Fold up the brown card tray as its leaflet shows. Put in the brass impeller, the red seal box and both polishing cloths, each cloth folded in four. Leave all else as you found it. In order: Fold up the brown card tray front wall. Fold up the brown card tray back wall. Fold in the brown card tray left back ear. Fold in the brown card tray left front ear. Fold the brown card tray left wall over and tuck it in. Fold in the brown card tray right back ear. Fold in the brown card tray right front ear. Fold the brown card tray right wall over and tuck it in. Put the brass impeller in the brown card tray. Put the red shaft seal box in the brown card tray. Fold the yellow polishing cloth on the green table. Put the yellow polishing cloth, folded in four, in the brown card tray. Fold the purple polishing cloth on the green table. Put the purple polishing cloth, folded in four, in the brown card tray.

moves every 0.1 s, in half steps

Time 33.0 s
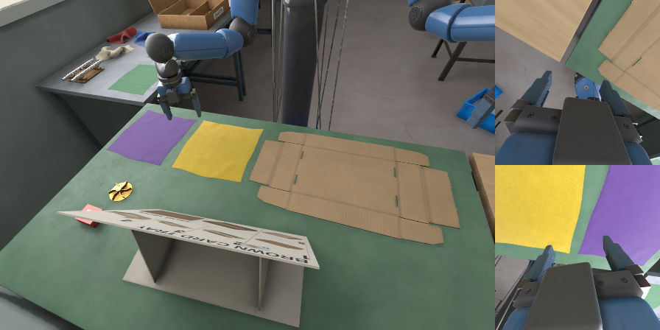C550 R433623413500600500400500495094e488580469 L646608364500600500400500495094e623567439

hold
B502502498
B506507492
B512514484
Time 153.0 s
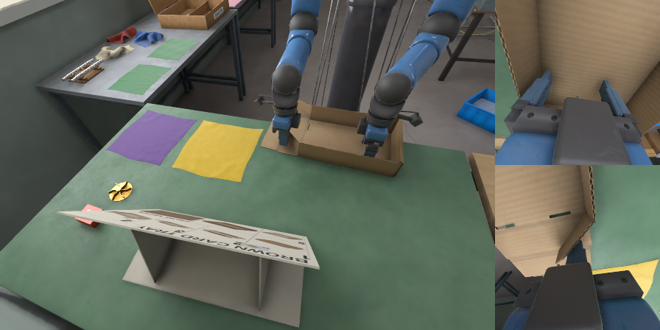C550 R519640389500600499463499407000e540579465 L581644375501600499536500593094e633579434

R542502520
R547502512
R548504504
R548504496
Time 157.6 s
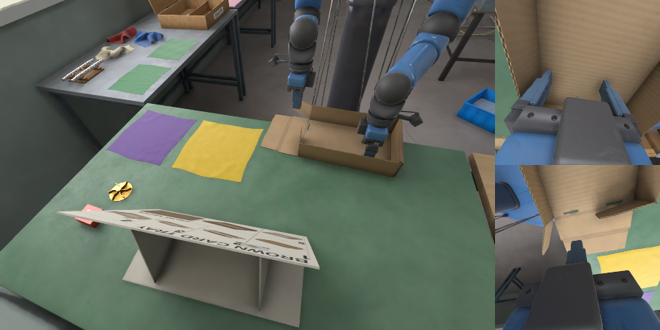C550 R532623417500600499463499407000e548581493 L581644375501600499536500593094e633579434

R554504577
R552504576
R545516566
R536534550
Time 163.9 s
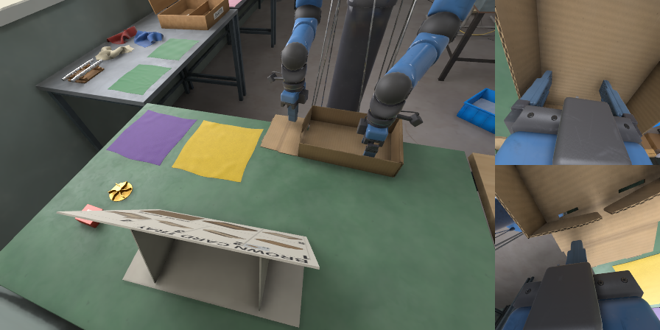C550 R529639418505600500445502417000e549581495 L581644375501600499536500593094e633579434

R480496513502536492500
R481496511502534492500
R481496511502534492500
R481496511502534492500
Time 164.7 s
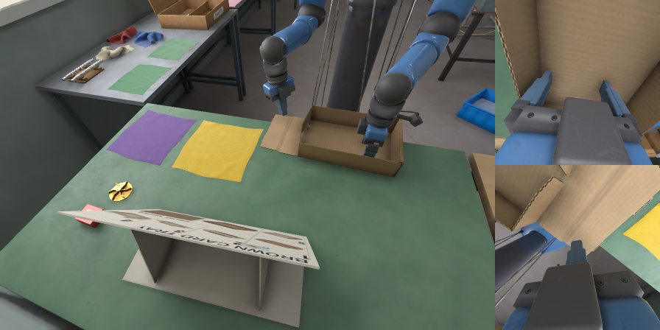C550 R521636425517598495411513456000e552581496 L581644375501600499536500593094e633579434

R481502508503534491500
R482506510507532488500
R482506510505532487500
R482506510505532487500
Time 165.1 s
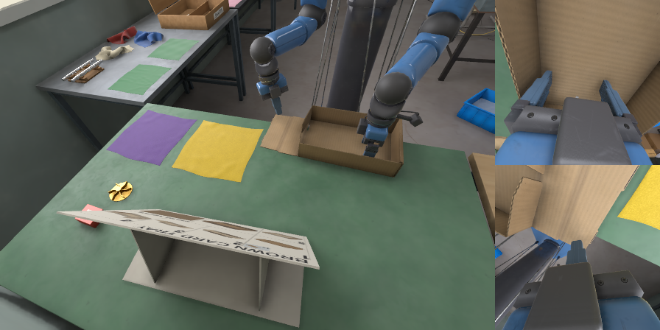C550 R517637428524597493405522480000e553581494 L581644375501600499536500593094e633579434

R484508508505532487500
R483508507505532487500
R483506507505532487500
R481506508505532487500
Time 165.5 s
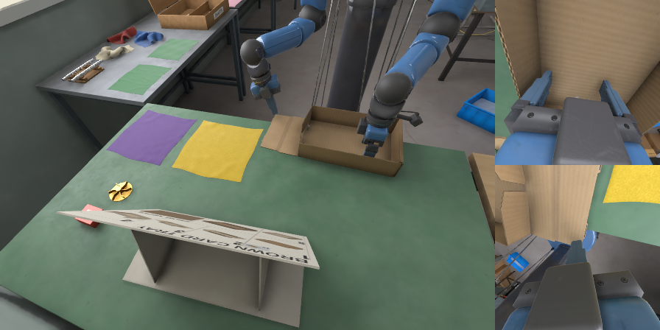C550 R513638430532594490405532504000e552581491 L581644375501600499536500593094e633579434

R482508510507532486500
R483506507507532486500
R483506507507532488500
R483510507505530489500
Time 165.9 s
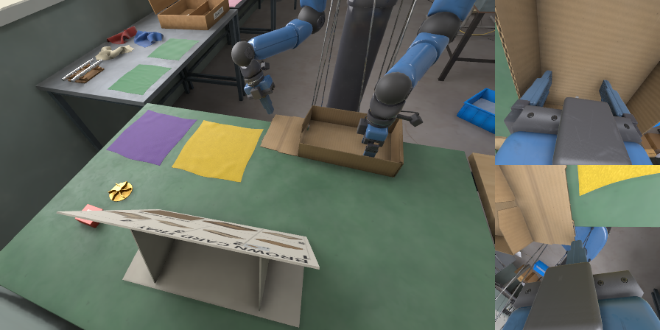C550 R510640432538591485413541528000e551582489 L581644375501600499536500593094e633579434

R489524505504518492500
R496538498
R501540494500500500500
R506532494
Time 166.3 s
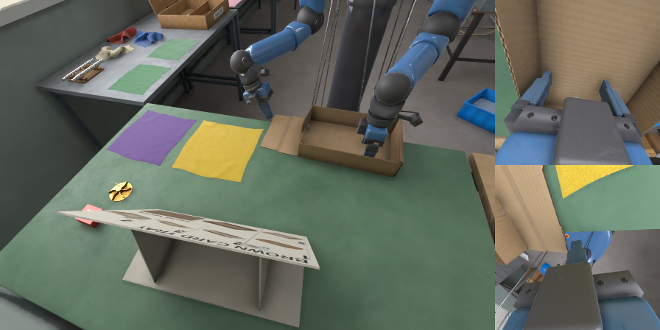C550 R509647432539590484416543533000e550582488 L581644375501600499536500593094e633579434

R514518493
R522506490
R516502492
hold
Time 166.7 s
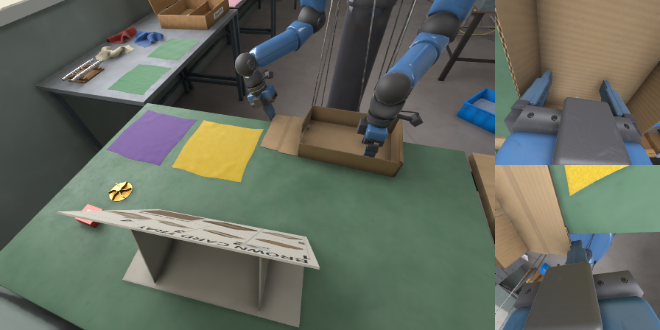C550 R513648431539591484416542533000e551582489 L581644375501600499536500593094e633579434

hold
hold
R498492497
R499484496
R501478494
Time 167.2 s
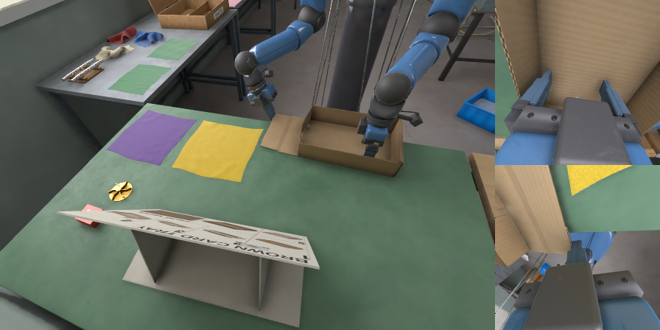C550 R513646431539591484416542533000e552581489 L581644375501600499536500593094e633579434

R504472495
R506464491
R509460489
R514458485501500502500
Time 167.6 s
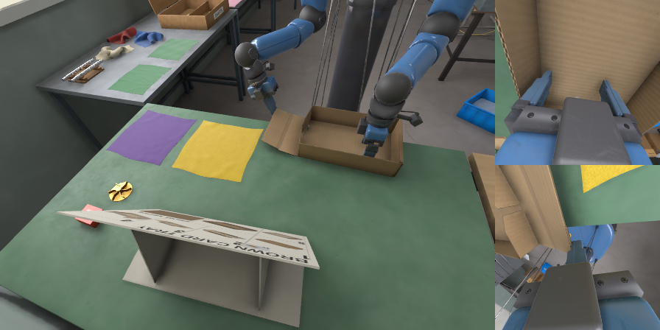C550 R514639431539591484416542533000e552581490 L581644375501600499536500593094e633579434

R518460483 L501524502
R513474487
R503492491500500500500
hold
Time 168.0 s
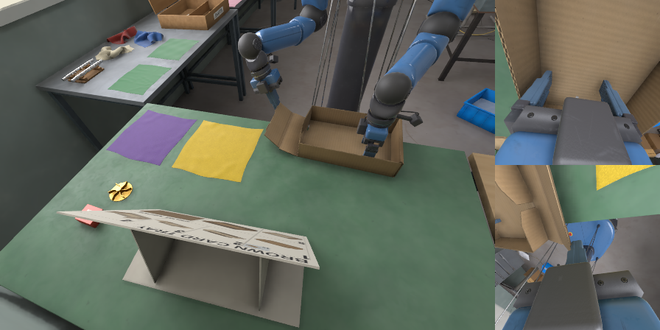C550 R517633430538591485415541533000e553581492 L581644375501600499536500593094e633579434

R500502493
R502500492500500500512
R508486490
R514474485501500502526
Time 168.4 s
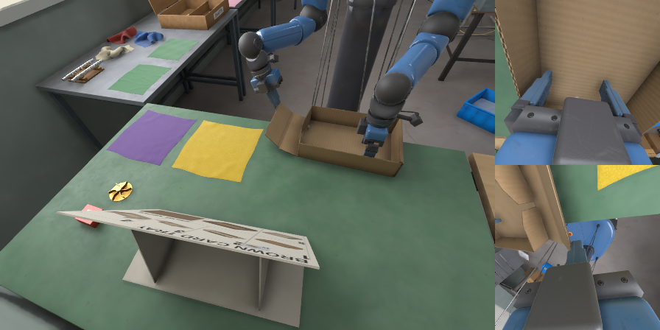C550 R517631429538591485415540533000e553581492 L581644375501600499536500593094e633579434

R519470485501502504500
R520472484501502504540
R524476482502500503500
R526480478502500503527
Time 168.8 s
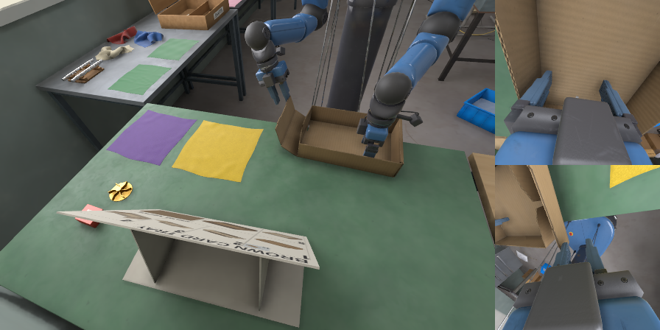C550 R522625427534593486414537534039e554581494 L581644375501600499536500593094e633579434

R526484470502500503500
R525490462502500503507
R524494453
R524496445
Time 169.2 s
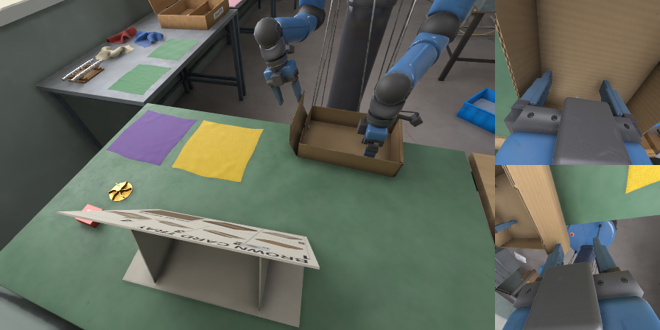C550 R527622420532594487412534534058e551581493 L581644375501600499536500593094e633579434

R524498443
R524500445
R514502464
hold
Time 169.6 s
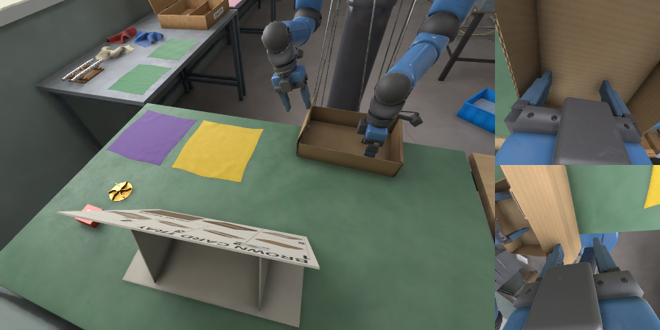C550 R532621410532594488413534534058e547582488 L581644375501600499536500593094e633579434

hold
hold
hold
R510506479500500500497
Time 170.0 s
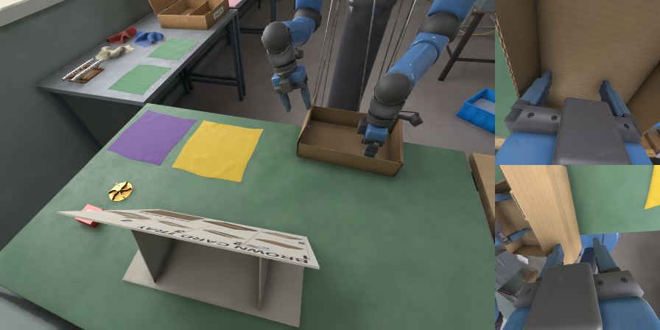C550 R532621410532594487413534534058e547582488 L581644375501600499536500593094e633579434

R520510462
R519516460503500505496
R515518466505502511500
R513520469505502518496
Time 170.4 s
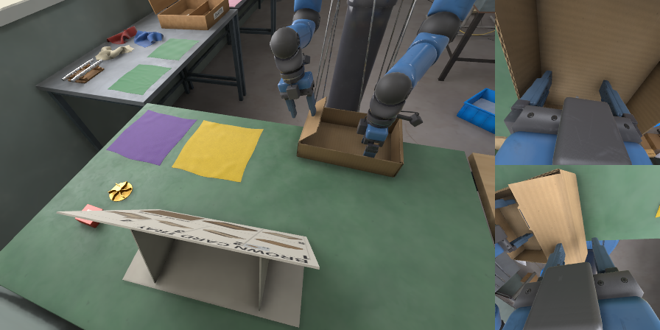C550 R536624404528595489411530535054e545582484 L581644375501600499536500593094e633579434

R511520473507502522500
R507520478508502523496
R505516482508502523500
R500510490506502515500
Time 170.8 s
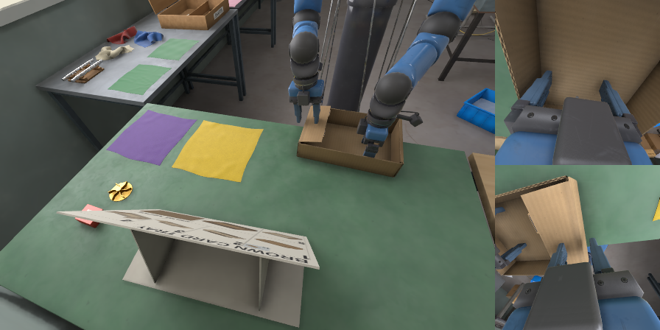C550 R539627400512599495408513536046e545582480 L581644375501600499536500593094e633579434

R498506494
hold
R497504495500500500500
hold
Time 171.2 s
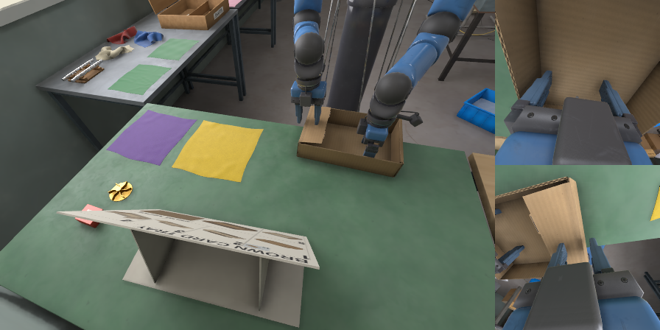C550 R539627400510599496407511536046e545582480 L581644375501600499536500593094e633579434

R497504495500502500497
hold
R497504495501500502496
R499510496502500503500
R499514496503500508500
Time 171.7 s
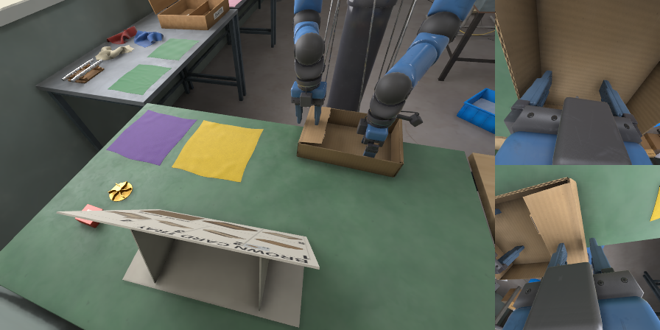C550 R539628400509600496407510536046e545582479 L581644375501600499536500593094e633579434

R499516496504500509500
R499516496504500509500
R498516497504502507497
R496516498503502505500
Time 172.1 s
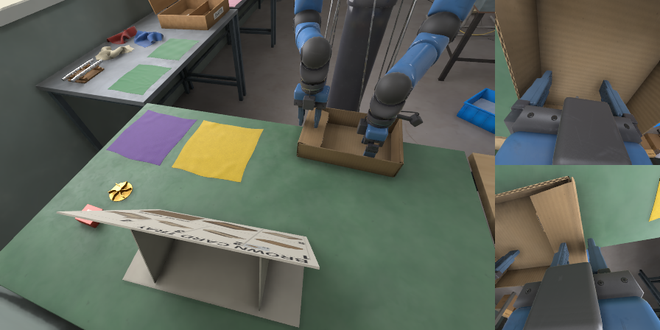C550 R539630399503600499407503537039e545582478 L581644375501600499536500593094e633579434

R499516498502500503500
R499516498501500504497
R499518498502500503500
R497520499
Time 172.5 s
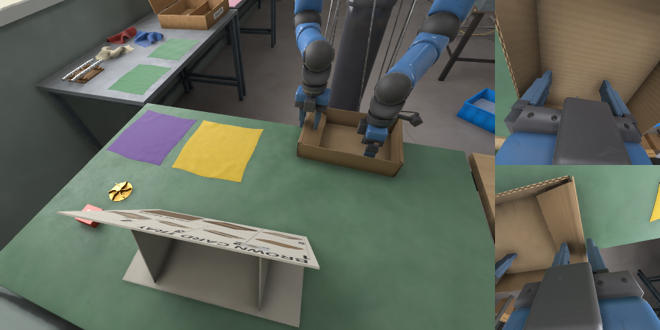C550 R540632399501600499407501537036e545582478 L581644375501600499536500593094e633579434

R497520499
R497520499
R497520499501500502497
R498520501
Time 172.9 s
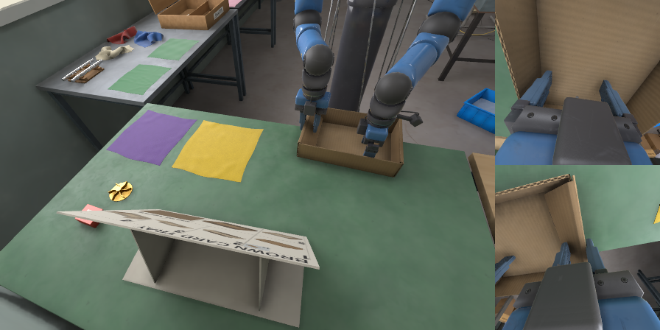C550 R540635399500600499407501537033e545582478 L581644375501600499536500593094e633579434

R498520501
R498524501
R498528501
R497502495
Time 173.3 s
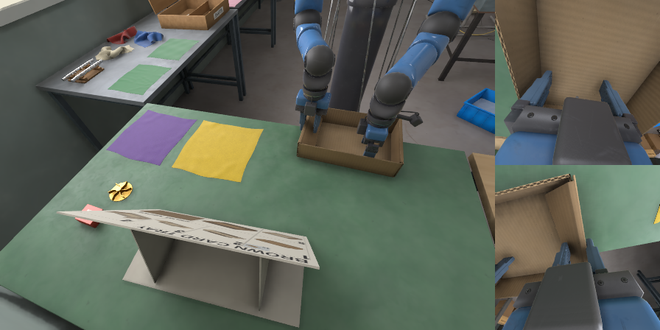C550 R540635399499600499407500537034e545581478 L581644375501600499536500593094e633579434

hold
hold
hold
hold
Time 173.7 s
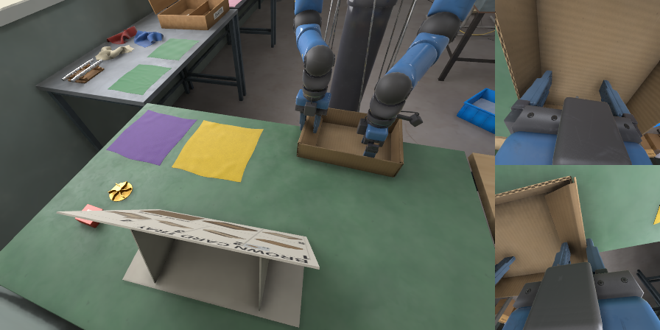C550 R540634398500600499407500537033e545582478 L581644375501600499536500593094e633579434

R499506498500500500500
R497506499500500500506
R497506502 L503526501
R494508506503502501500
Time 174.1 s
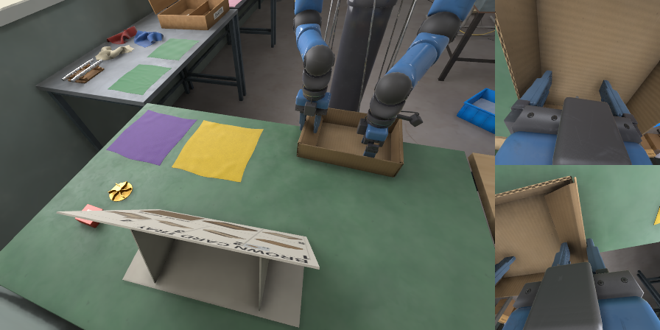C550 R540634398500600499407501536039e545582478 L581644375501600500536500593094e633579434

R493512504
R495514503
R497516502 L503524501
R496518501503500501496
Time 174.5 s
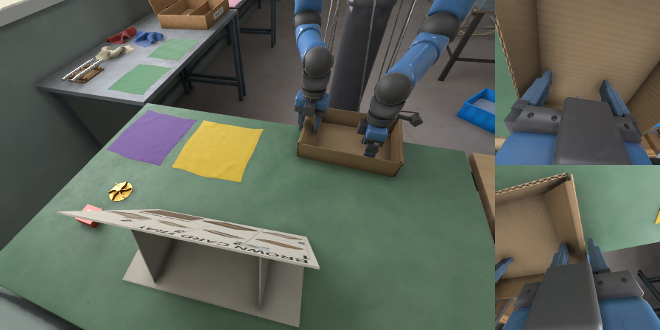C550 R539636399500600499407501537040e545582479 L581644375501600500536500593094e633579434

R497518499
R497518499
R497518499
R497518499
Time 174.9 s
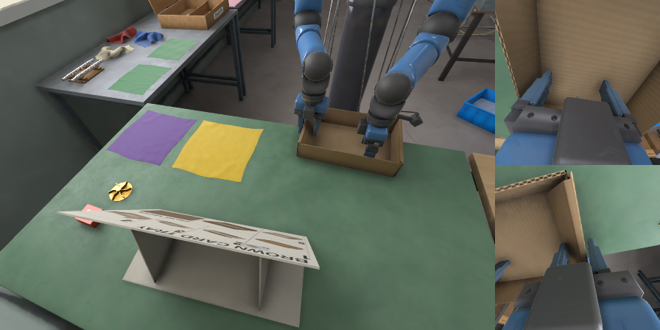C550 R539639399500600499407500537040e545582479 L581644375501600500536500593094e633579434

R497514499
hold
hold
hold
hold
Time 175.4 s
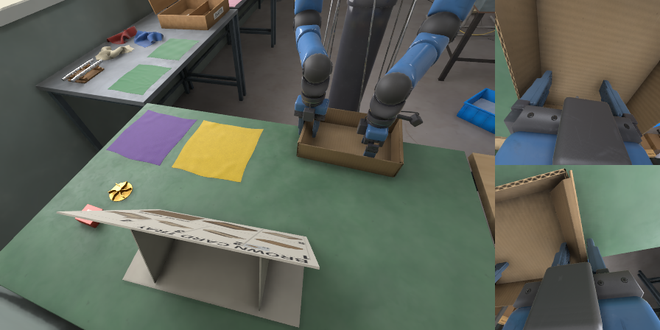C550 R539640399500600499407500537036e545582479 L581644375501600500536500593094e633579434

R497512499501500502497
R496520501501500502464
R494516502
R494508502502500499500
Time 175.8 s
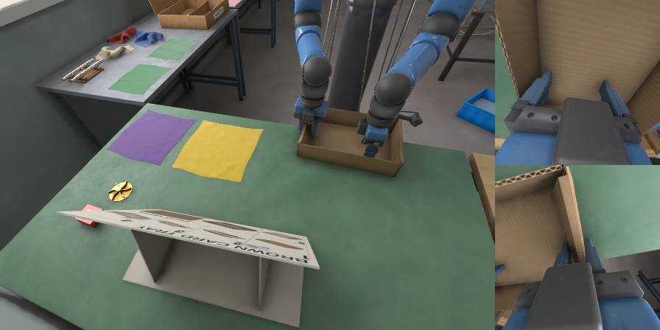C550 R539642399500600499407501537026e545582479 L581643375501600499536500593094e633579434

R491504501
R493504500
hold
R499504498
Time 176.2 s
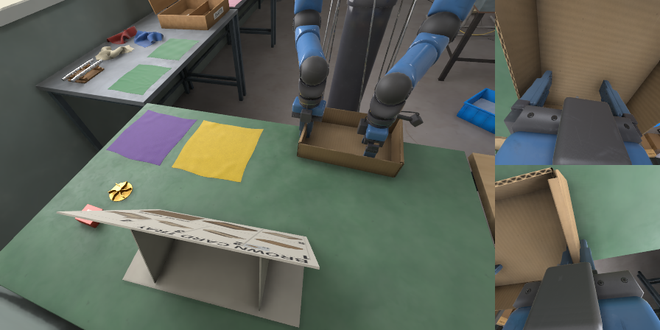C550 R538642400500600499407500537013e545582479 L581644375501600499536500593094e633579434

R499504498
hold
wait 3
R499506498502502499505
R499512498
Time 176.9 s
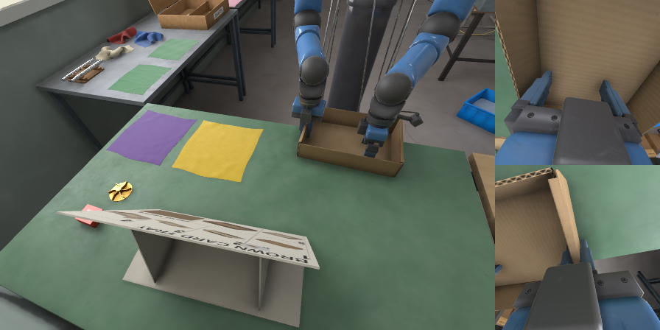C550 R538642400500600499407500537013e545582479 L581644375501600499536500593094e633579434

R499518498
R499522498
R499526498 L501526502
hold
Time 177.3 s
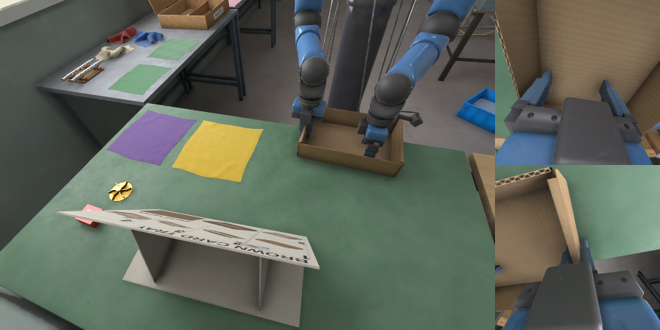C550 R538642400499600499407500537013e545581479 L581644375501600499536500593094e633579434

R499526498502500499505
hold
R499526498
R499526498
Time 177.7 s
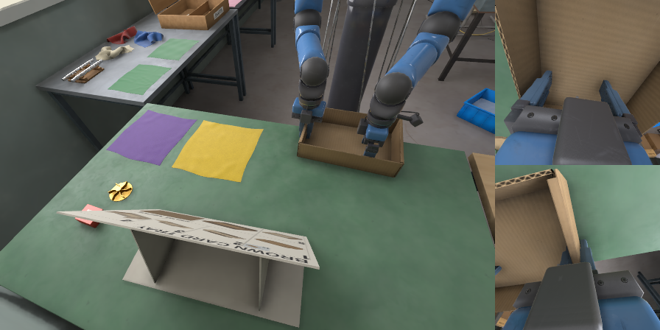C550 R538643400499600499407500537014e545582479 L581644375501600499536500593094e633579434

R499526498
hold
hold
hold
R500516500 L502510503
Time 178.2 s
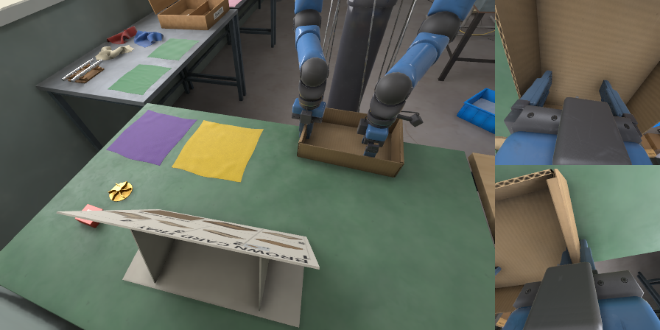C550 R538643400499600499407500537013e545582479 L581643375501600499536500593094e633579434

R501508502 L503494505501500497495
R499504503 L501476504
R499500503 L498458501498500501500
L501442502498500501495
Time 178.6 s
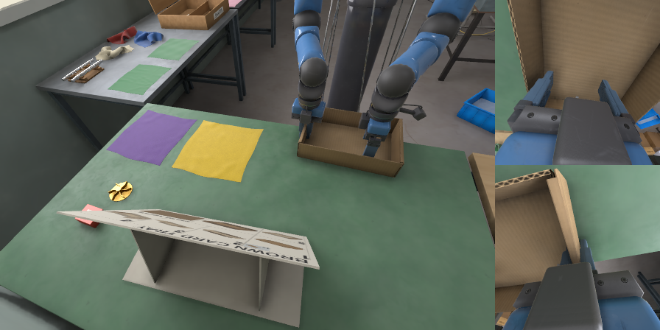C550 R538643400500600499407500537013e545582480 L581637375501600499536500593086e634580435

R500500500 L503430501500500500495
R497500495 L502422499500500500495
R491500490 L509422499502500499495
R487500485 L535442498502498499495
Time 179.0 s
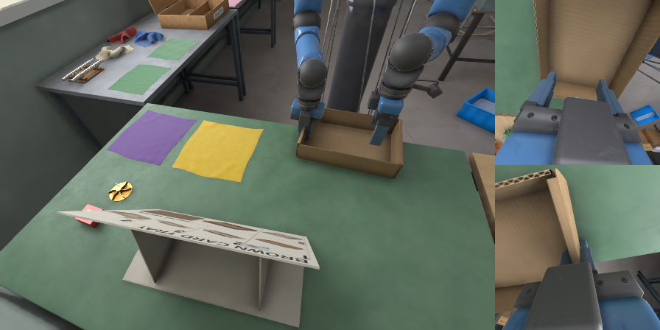C550 R536643398500600500407500537013e545582478 L583620375501600499536500593076e634579434

R485500481 L565468497500496500495
R484500480500498500500 L585486498500496500495
R482500476 L592492496500496500495
R480500475500498500500 L593494495502496499495
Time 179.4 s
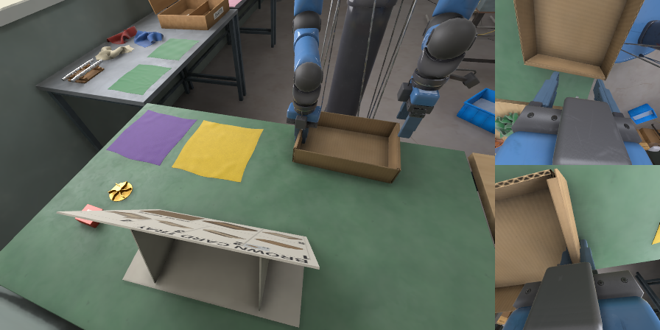C550 R533643394500600500407500536013e544581473 L602617375501600500533500594066e641581439

R480500475 L592496496502496499495
R480502475502498499500 L592496501500498500495
R480502475 L591496506500498500495
R480502477 L592500511500498500495
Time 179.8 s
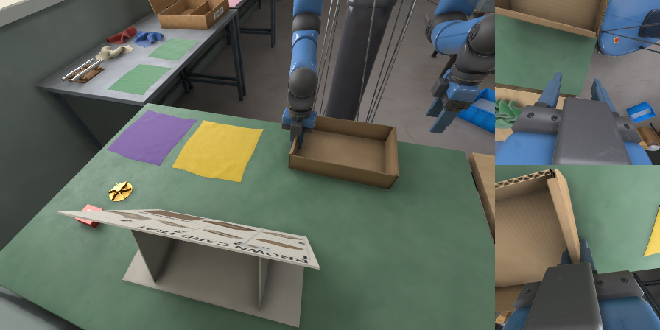C550 R528643388500600500406500534013e543580467 L622615375500600500531500595056e646582446

R480502477500498500500 L592502515501500497495
R479502476 L591502516501500497495
R480500475502498499500 L588502516500500500495
R482500476 L584500513500500500495
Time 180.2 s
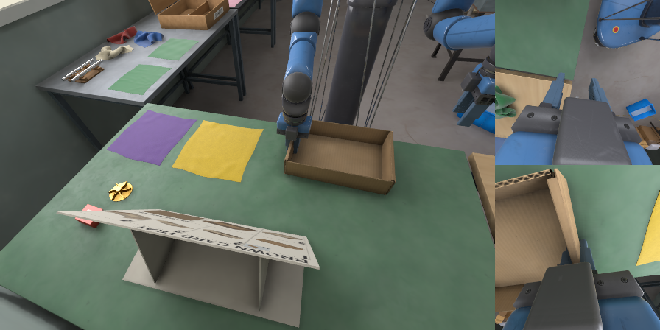C550 R524643383501600501405500533013e541578461 L642616379500600500531500595046e649582454

R484502480 L576500512501500497495
R487502485500498500500 L560502510
R489502488 L543502507
L524500503
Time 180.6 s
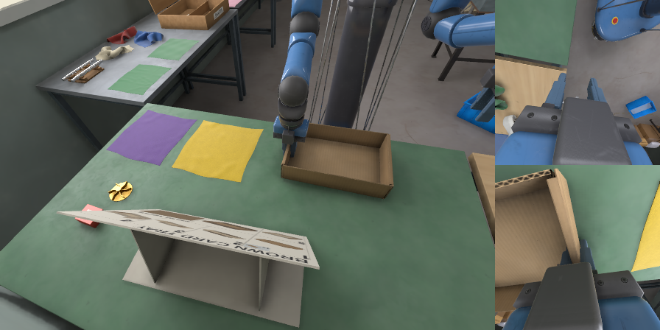C550 R521643379501600500405500532013e539577457 L654616381501600501531499595044e648582457

hold
hold
R500500500
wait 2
R501500502 L501500502
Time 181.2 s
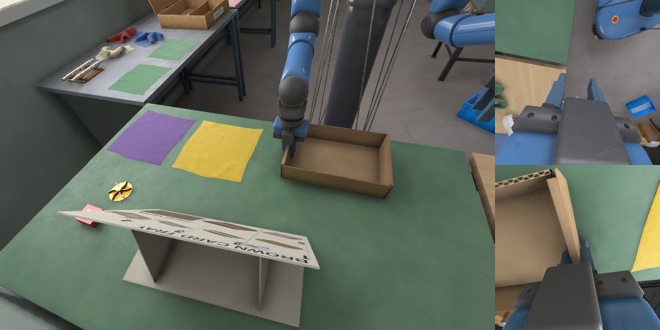C550 R521643379501600501405500532013e539577456 L654616381501600501531499595044e648582457

L501498504
hold
R501500502
hold
hold
